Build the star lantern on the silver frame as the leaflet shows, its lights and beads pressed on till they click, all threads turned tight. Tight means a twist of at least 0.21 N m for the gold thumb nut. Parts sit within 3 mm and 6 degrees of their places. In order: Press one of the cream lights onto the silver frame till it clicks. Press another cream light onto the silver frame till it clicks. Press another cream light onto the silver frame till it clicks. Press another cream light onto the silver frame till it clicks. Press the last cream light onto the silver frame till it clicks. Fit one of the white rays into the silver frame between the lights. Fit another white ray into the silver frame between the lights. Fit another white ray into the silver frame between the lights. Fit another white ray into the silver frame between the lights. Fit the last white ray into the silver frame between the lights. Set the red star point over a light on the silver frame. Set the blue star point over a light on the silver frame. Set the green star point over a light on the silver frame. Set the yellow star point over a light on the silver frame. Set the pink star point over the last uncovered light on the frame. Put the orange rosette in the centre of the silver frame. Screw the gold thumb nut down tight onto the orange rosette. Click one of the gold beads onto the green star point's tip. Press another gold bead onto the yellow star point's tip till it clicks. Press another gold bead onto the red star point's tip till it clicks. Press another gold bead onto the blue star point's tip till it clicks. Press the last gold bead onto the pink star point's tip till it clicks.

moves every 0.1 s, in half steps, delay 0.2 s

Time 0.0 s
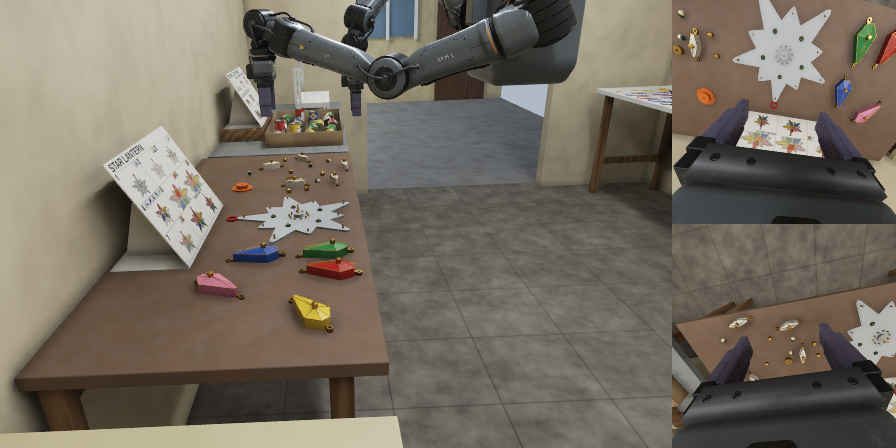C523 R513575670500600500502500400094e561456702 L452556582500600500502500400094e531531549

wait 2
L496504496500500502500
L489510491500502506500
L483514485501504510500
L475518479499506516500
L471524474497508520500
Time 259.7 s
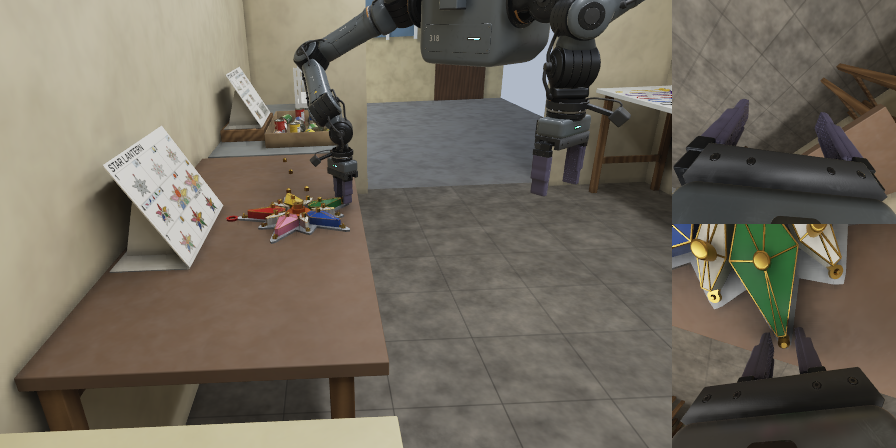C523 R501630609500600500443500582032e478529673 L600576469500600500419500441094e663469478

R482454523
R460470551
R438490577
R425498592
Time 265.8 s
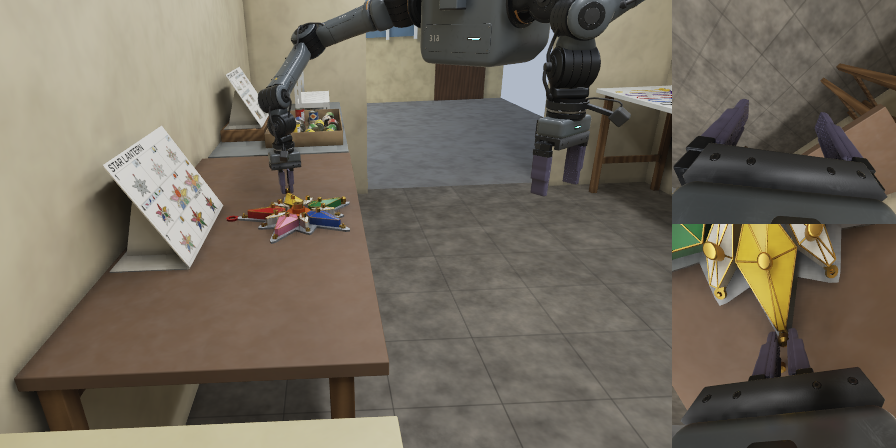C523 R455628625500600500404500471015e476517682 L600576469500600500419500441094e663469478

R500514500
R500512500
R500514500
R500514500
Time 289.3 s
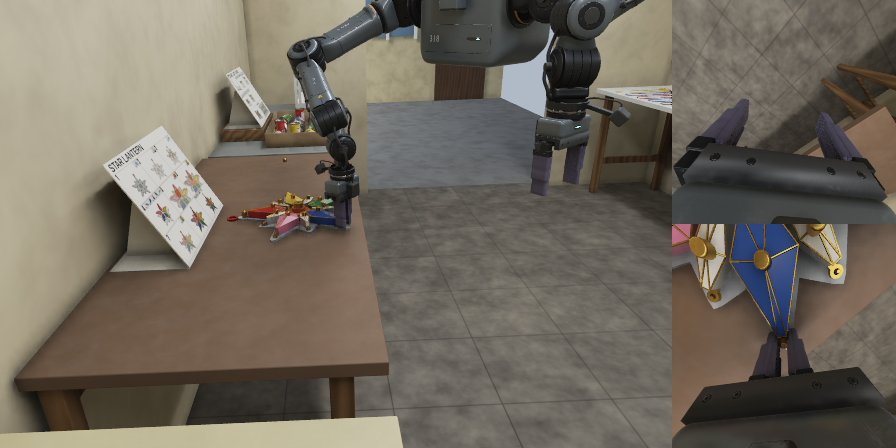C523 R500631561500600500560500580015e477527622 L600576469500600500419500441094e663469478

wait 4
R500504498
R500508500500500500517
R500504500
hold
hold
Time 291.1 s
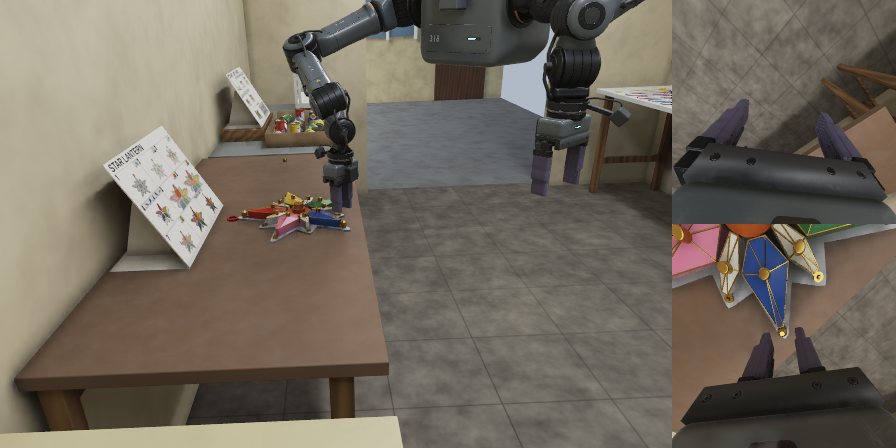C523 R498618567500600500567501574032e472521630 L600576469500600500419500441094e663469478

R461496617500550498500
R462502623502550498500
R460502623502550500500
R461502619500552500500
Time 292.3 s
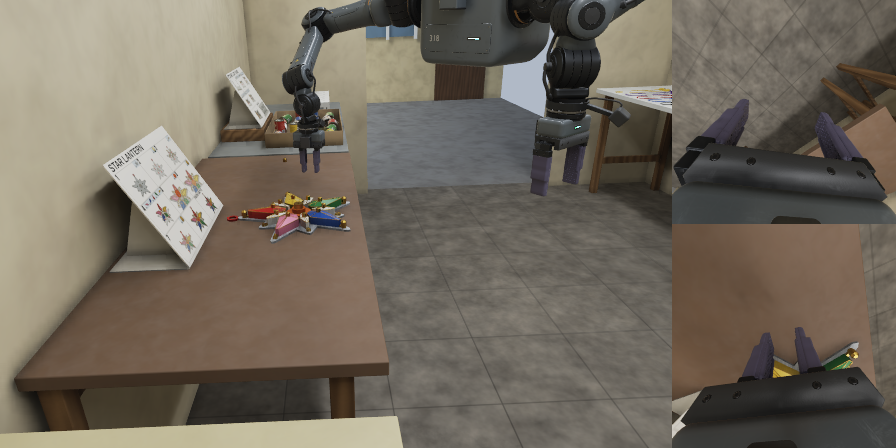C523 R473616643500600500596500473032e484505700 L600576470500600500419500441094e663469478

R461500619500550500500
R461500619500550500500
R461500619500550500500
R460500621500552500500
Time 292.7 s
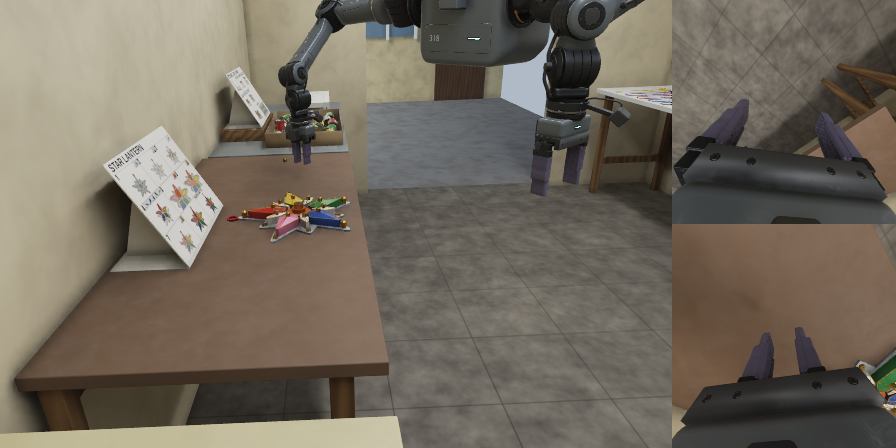C523 R464616670500600500578500438032e496497714 L600576470500600500419500441094e663469478

R461500619500550500500
R462500621502550500500
R460500621502552500500
R460504621500550500500
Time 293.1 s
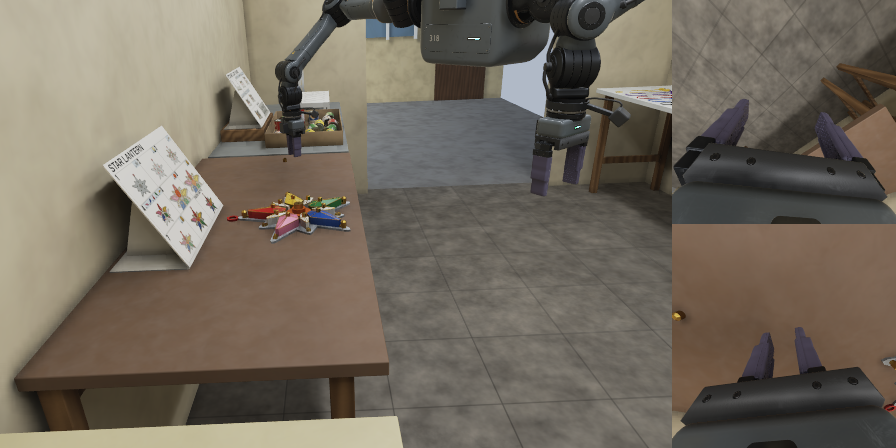C523 R456616697501600500549500413032e502492718 L600576470500600500419500441094e663469478

R461512619500550502500
R463528615500550502500
R466542606500544500500
R474540578502532500500
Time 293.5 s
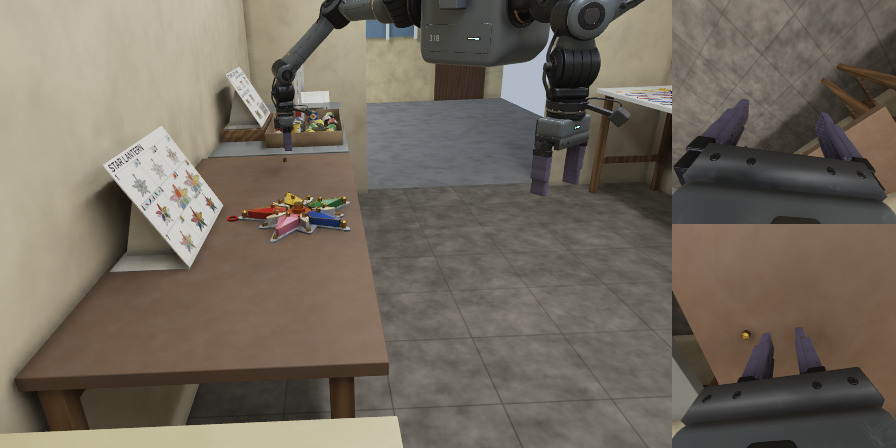C523 R447618725500600500510500401032e501494718 L600576470500600500419500441094e663469478

R482530549502522500500
R492516525
hold
hold
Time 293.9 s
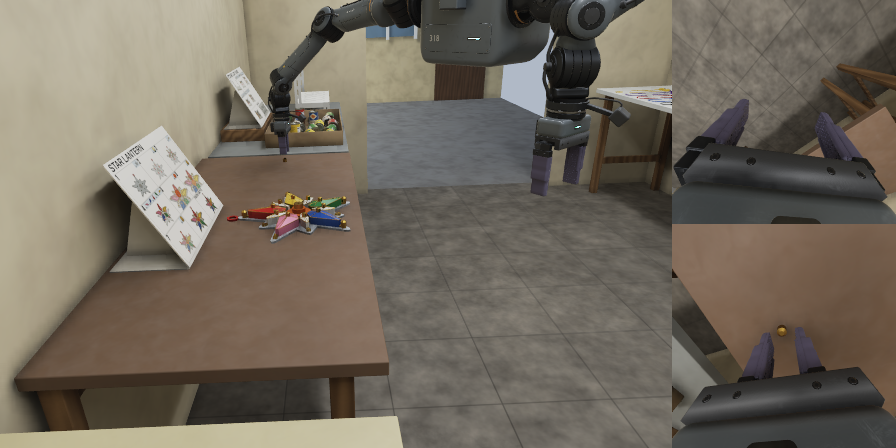C523 R442625740501600500488500401032e493506710 L600576469500600500419500441094e663469478

hold
hold
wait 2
R500508500
R498516500
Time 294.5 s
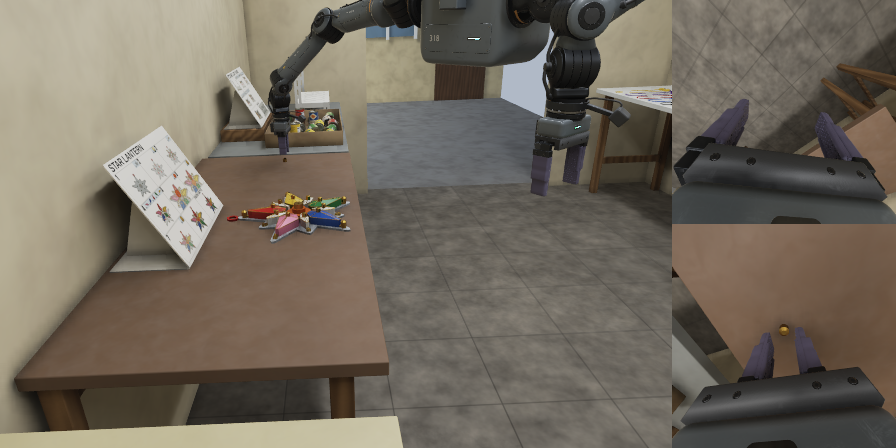C523 R442625740501600500488500401032e493506710 L600576469500600500419500441094e663469478

R500528498
R500536498
R500530500
R500518500
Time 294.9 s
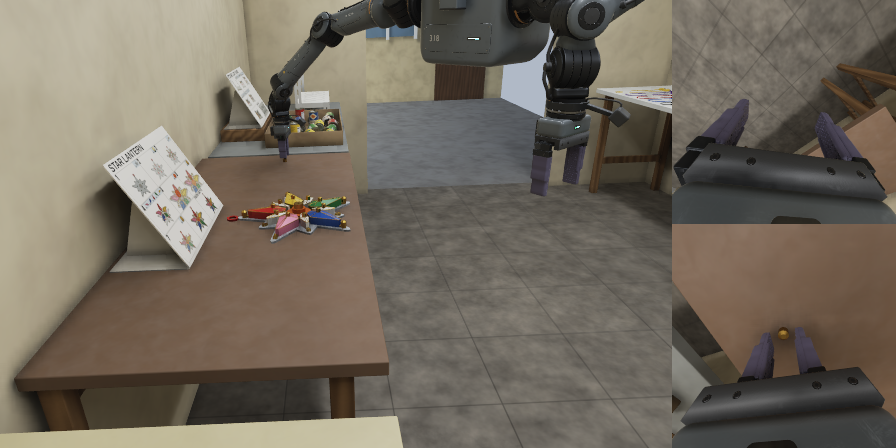C523 R441630740501600500488500401032e492509708 L600576470500600500419500441094e663469478

R498508502
hold
hold
R500500498500500500468
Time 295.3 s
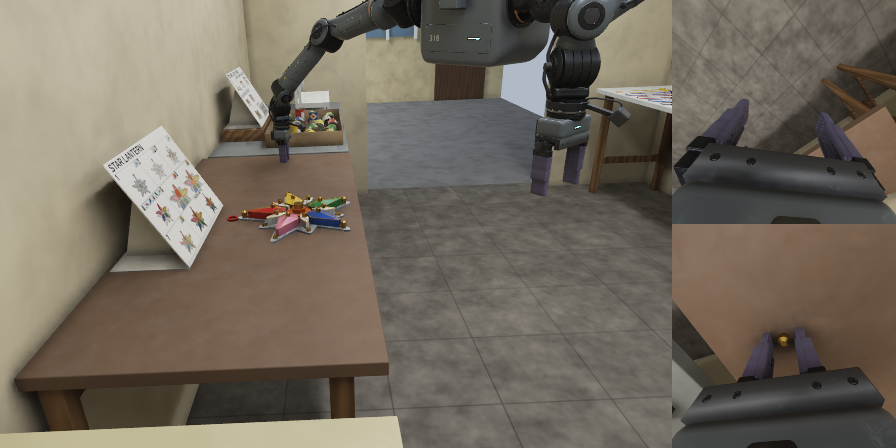C523 R441634740501600500488500401032e491514706 L600576469500600500419500441094e663469478

hold
R500500500
hold
hold
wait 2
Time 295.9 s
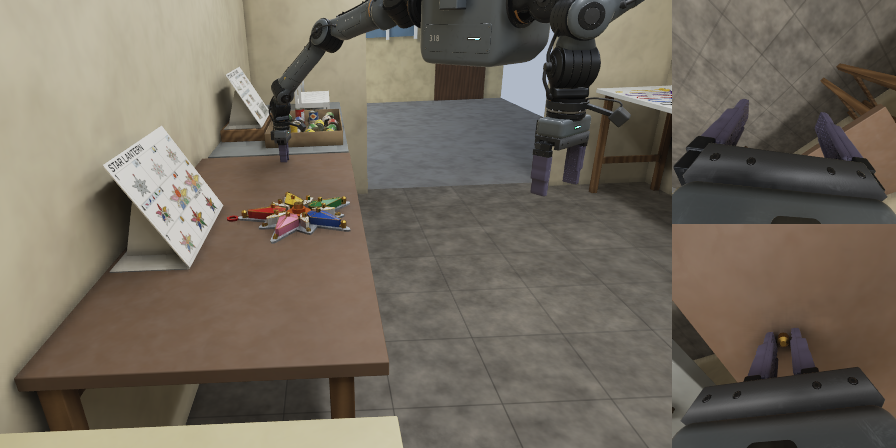C523 R441634740501600500488500401015e491513706 L600576470500600500419500441094e663469478

hold
R500488500
R500470498
R501444486500498502500
R503426464500494500500
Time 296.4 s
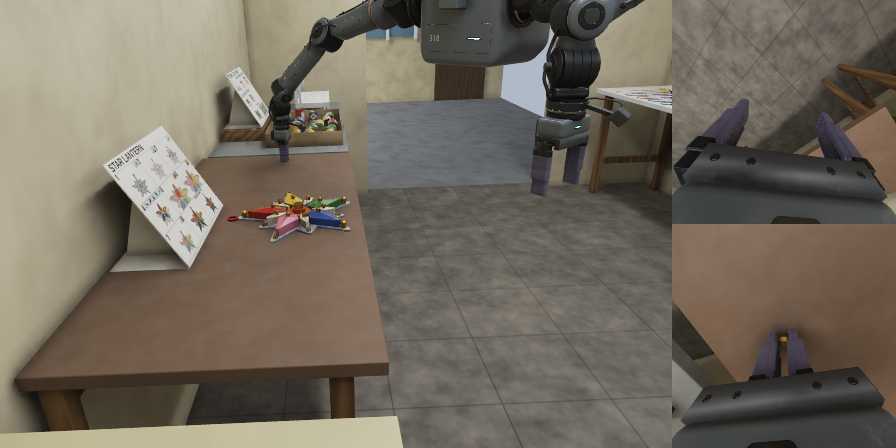C523 R441633740501600500488500401015e491512706 L600576469500600500419500441094e663469478

R503430430500486498500
R506448398498480498500
R509472382498476500500
R509490380500474500500
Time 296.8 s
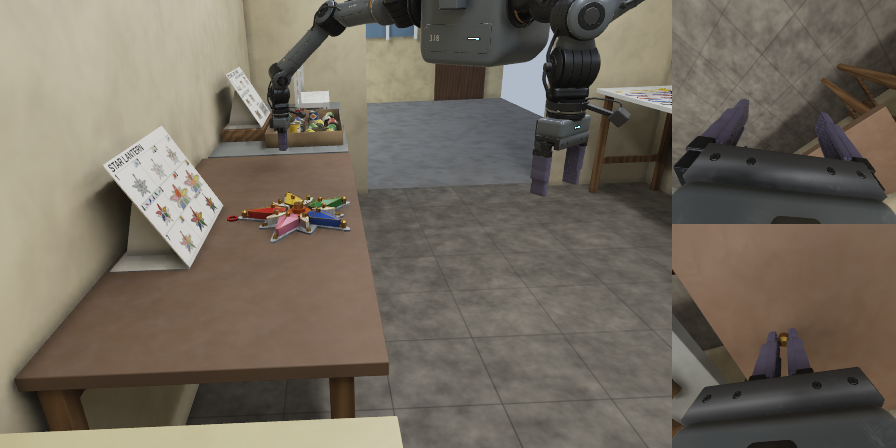C523 R442619732500600501494501400015e497498714 L600577470500600500419500441094e663469478

R507498378500476498500
R506500374498476498500
R508502376498476500500
R509502378500474500500
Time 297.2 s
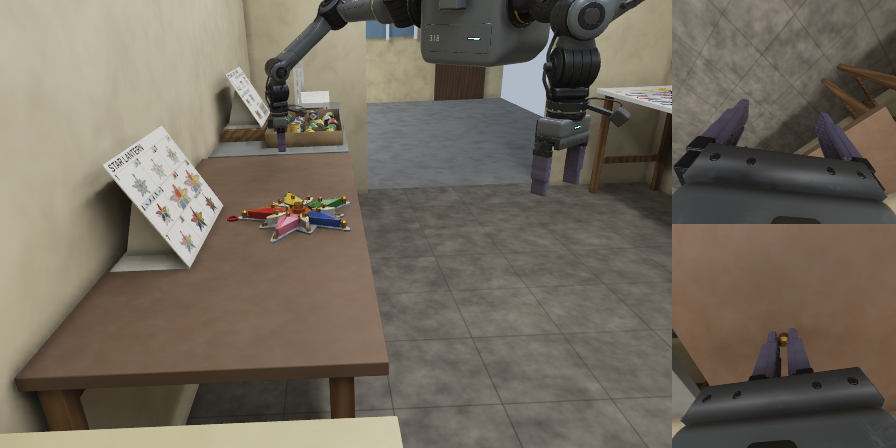C523 R444615702500600500515500401015e497496715 L600576469500600500419500441094e663469478

R509500380500474500500
R507500378500476500500
R507500378500476500500
R508500376500476500500e456524448
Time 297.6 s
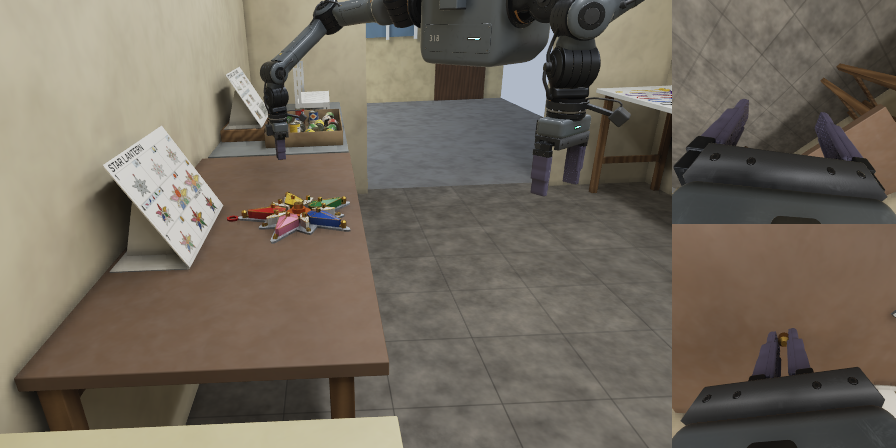C523 R446615678500600500532500405015e493499711 L600576469500600500419500441094e663469478

R507500378500476500500
R507498378500476500500
R509502380500476498500
R507502380500476500500
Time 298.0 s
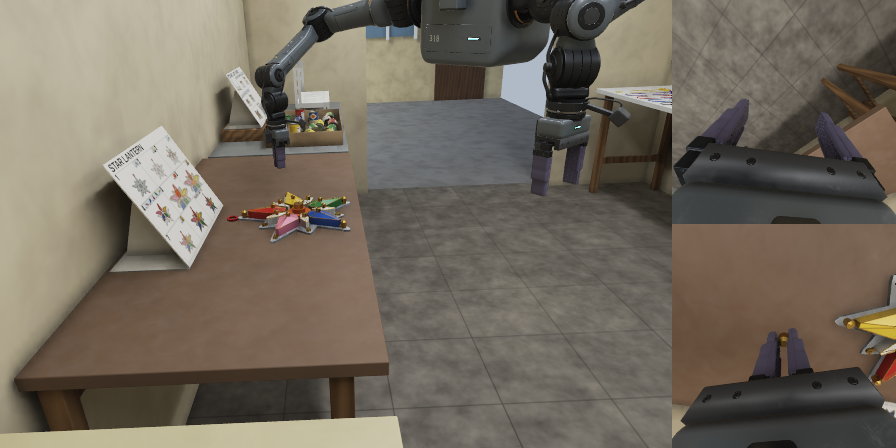C523 R447615650500600500549500413015e484505700 L600576470500600500419500441094e663469478

R507500378500476500500
R509500378500474500500e465518409
R509500378500474500500e469514403
R507498378500476500500e476516400
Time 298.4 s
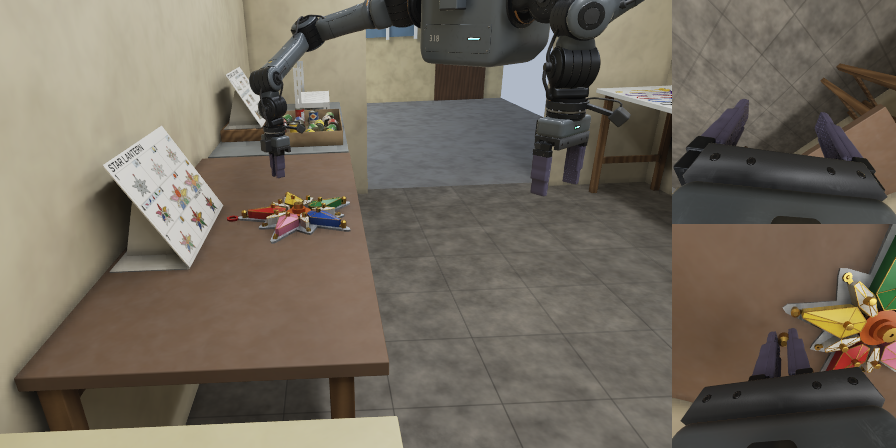C523 R449615620500600500566500425015e473512677 L600576470500600500419500441094e663469478

R509500380500476500500e482516394
R509500378500476500500e490512391
R507500378500476500500e499512388
R507500378498476502500e505508386
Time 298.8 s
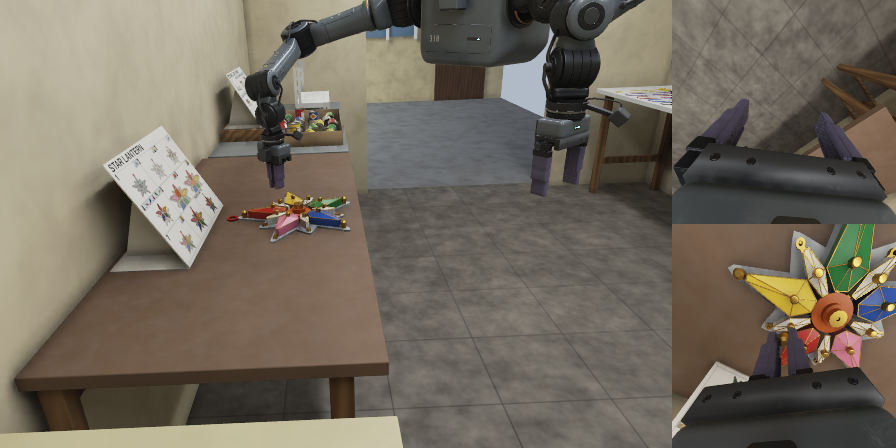C523 R452615593500600501580500439015e469515653 L600576470500600500419500441094e663469478

R509500380500476502500e513500381
R507500380500476500500
R507506388500478500500
R507514406500480502500
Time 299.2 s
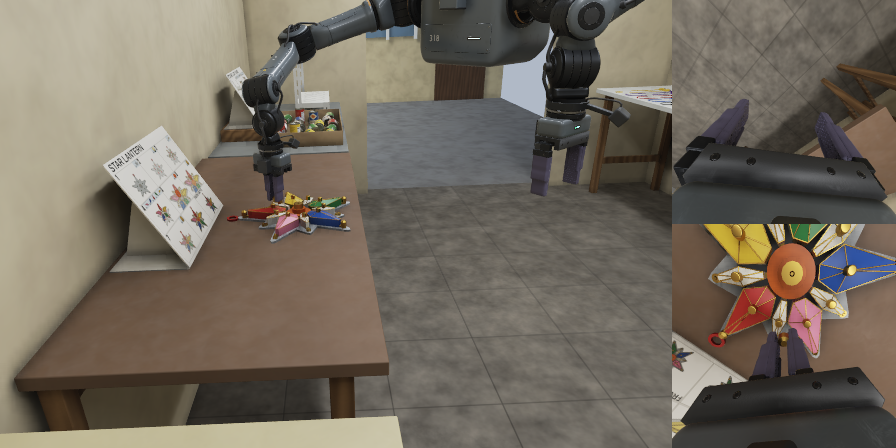C523 R453615566500600500589500455015e472516626 L600576470500600500419500441094e663469478

R505532438500486502500
R502544468498494500500
R501540490
R498526498
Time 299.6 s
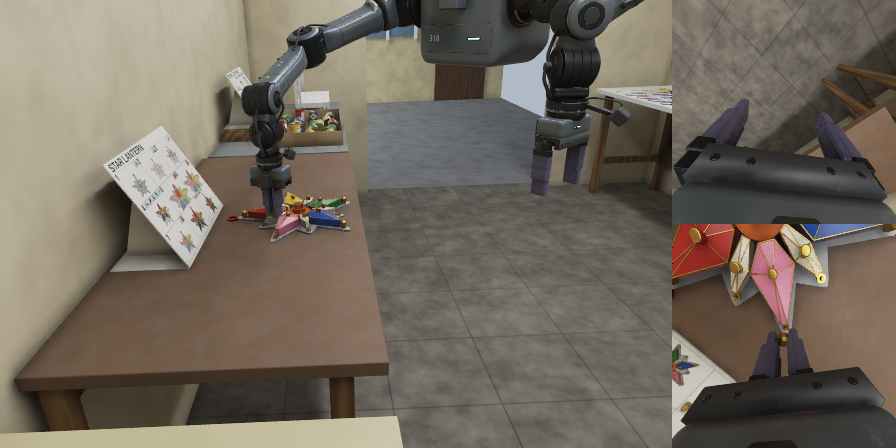C523 R454619548500600501594500467015e479518610 L600576469500600500419500441094e663469478

R498512500
hold
hold
hold
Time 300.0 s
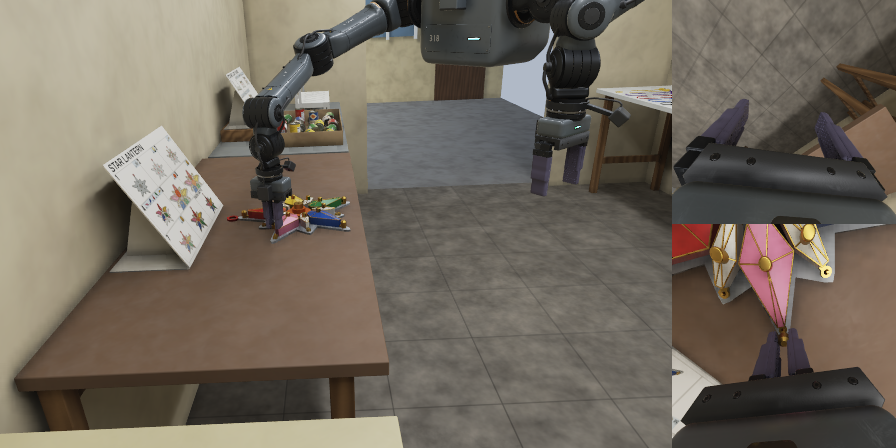C523 R454625547500600500595500467015e483522606 L600576469500600500419500441094e663469478

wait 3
R498502500
R498504500
R500510500
R498516502
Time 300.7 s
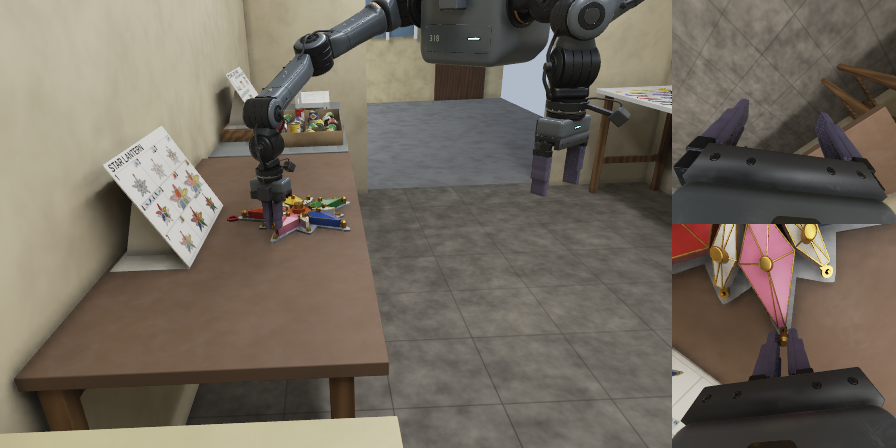C523 R454625547500600500595500467015e483522605 L600576469500600500419500441094e663469478

R498518502
R500516500
R500514498
R500514500
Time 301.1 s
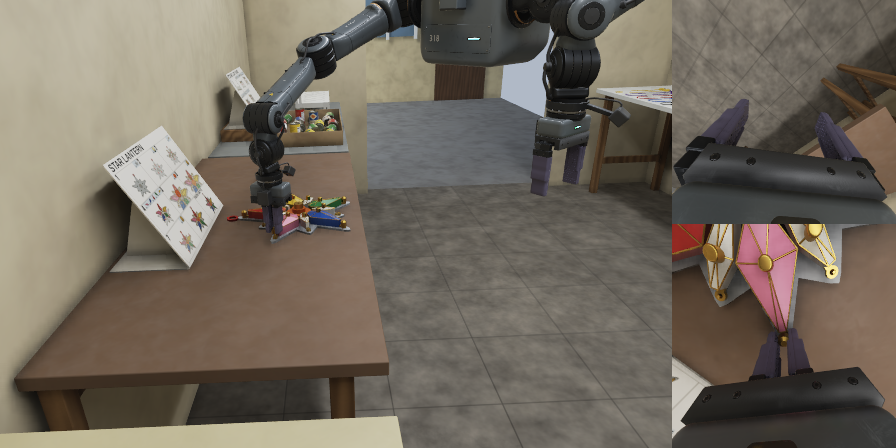C523 R454629547500600500595500467015e485524604 L600576469500600500419500441094e663469478

R500514500
R500514500
R502516500
R502516502
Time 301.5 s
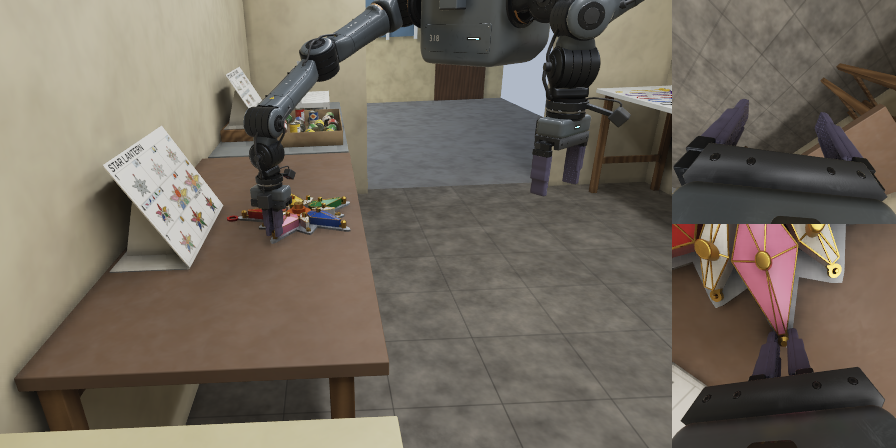C523 R454630547501600500595500467015e487525602 L600576470500600500419500441094e663469478

hold
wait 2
R500510502
R500506502
R500502502
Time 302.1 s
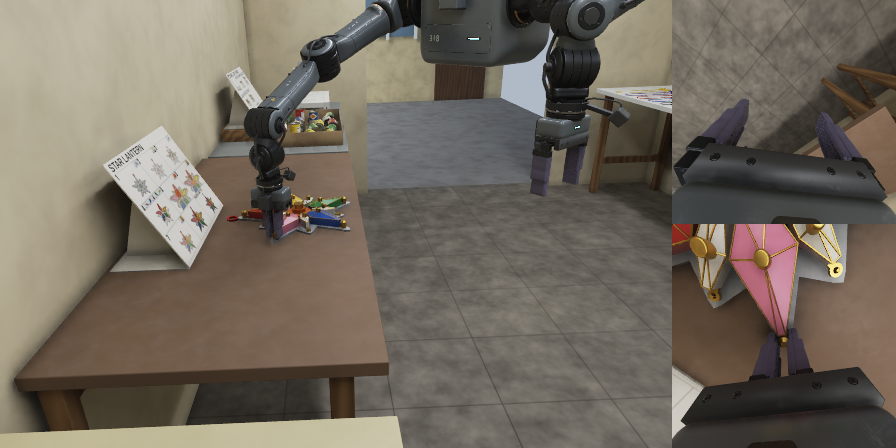C523 R454631547501600500595499467015e488526601 L600576470500600500419500441094e663469478

R500496502
R500494502
R500492502
hold
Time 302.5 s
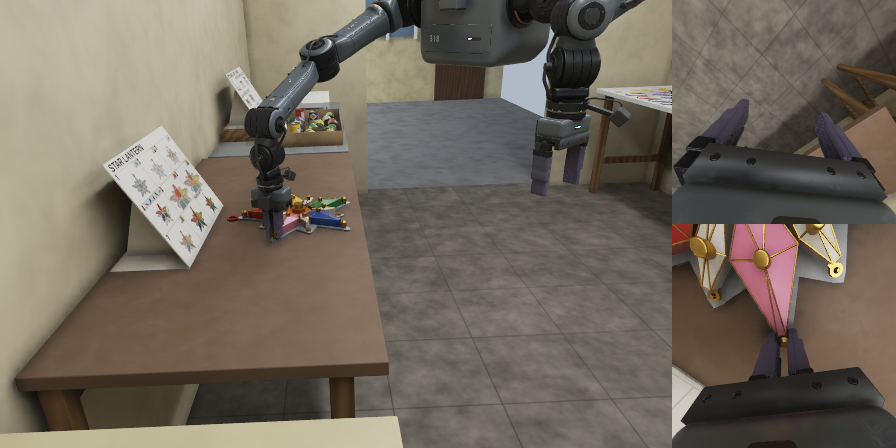C523 R454631547500600499594500467015e487525603 L600576469500600500419500441094e663469478

hold
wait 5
R500502500
R500506500502500500517
R502506500
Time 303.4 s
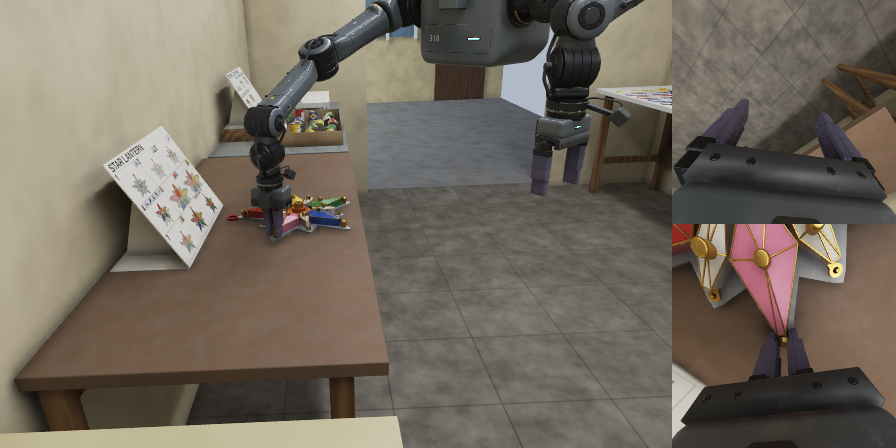C523 R454630547500600500594500467015e487525603 L600576469500600500419500441094e663469478

hold
hold
hold
hold
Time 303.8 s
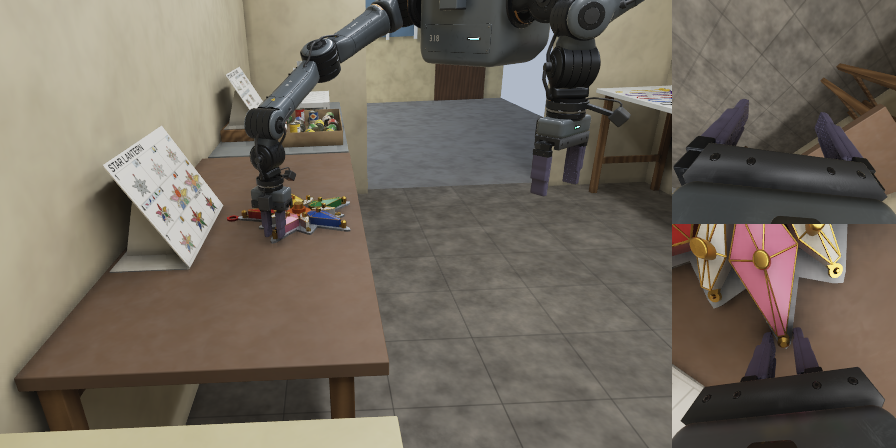C523 R454631547500600500595500467032e488526601 L600576470500600500419500441094e663469478

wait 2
R498488500
R498474500500500500540
R498452502500500500540
R504432500500500500540
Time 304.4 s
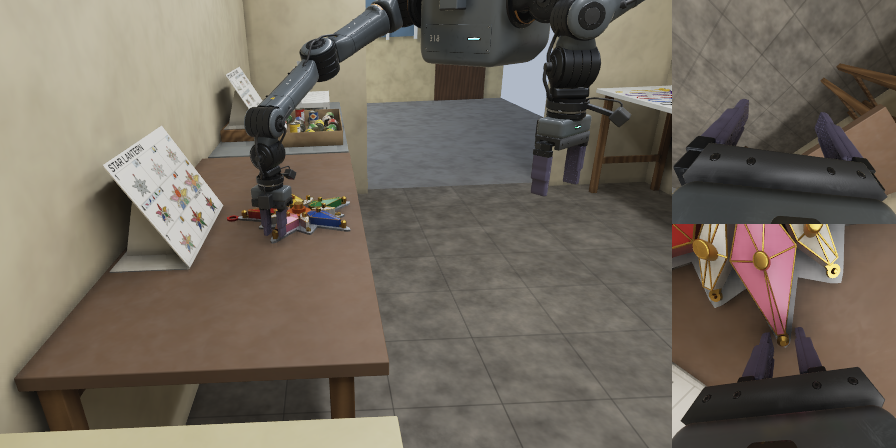C523 R454630547500600500594500467032e487525602 L600576469500600500419500441094e663469478

R516418499500500500540e459452541
R532416500500500500540
R534420503500500498534
R528428502e480462523
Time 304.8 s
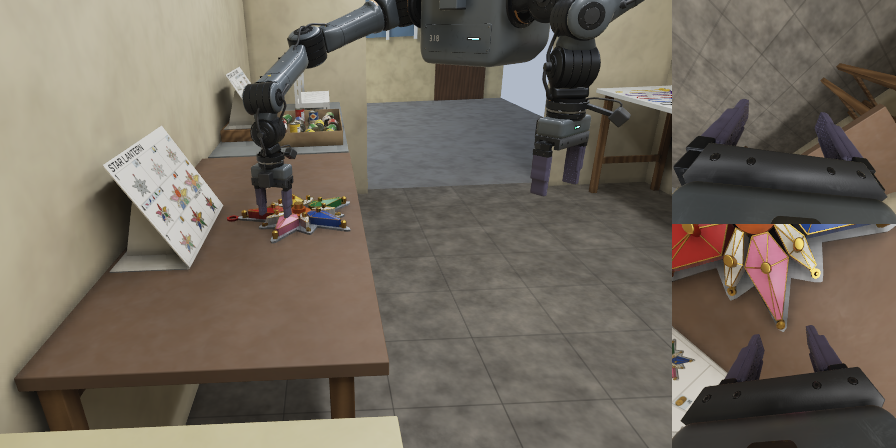C523 R457614547499600500595501467067e479517610 L600576469500600500419500441094e663469478

R516446499e487462509
R506468500e492470499
R502486500
R500496500
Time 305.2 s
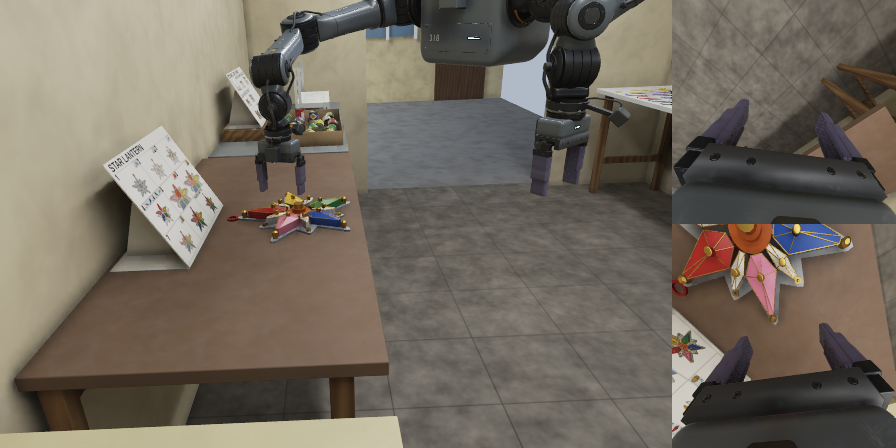C523 R462600547500600500594500467094e474509615 L600576469500600500419500441094e663469478

hold
hold
hold
hold
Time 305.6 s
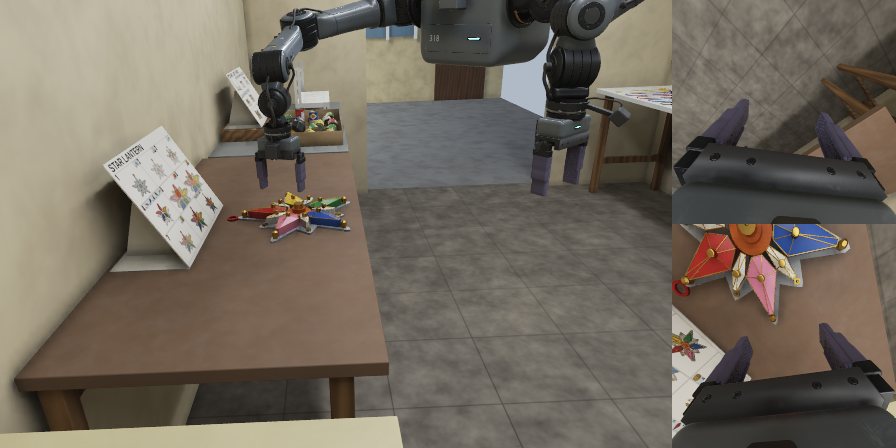C523 R462599547500600500594500467094e473507615 L600576469500600500419500441094e663469478

hold
hold
hold
hold
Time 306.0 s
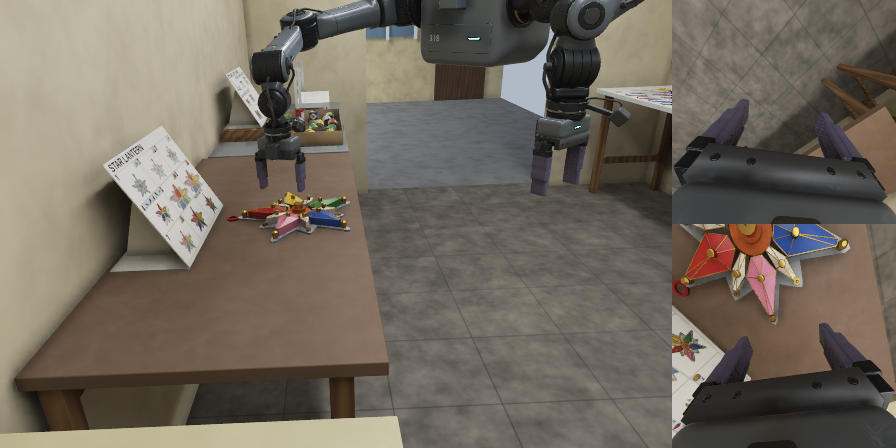C523 R462599547500600500594500467094e473507615 L600576469500600500419500441094e663469478

hold
hold
hold
hold
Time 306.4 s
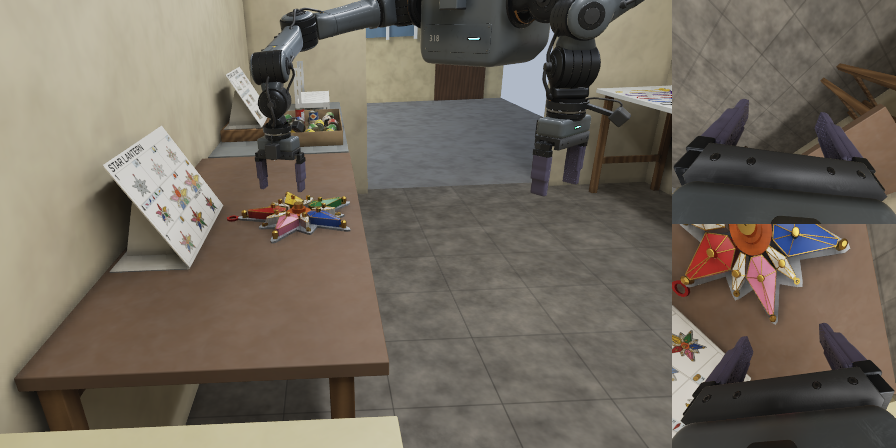C523 R462599547500600500594500467094e473507615 L600576469500600500419500441094e663469478

done
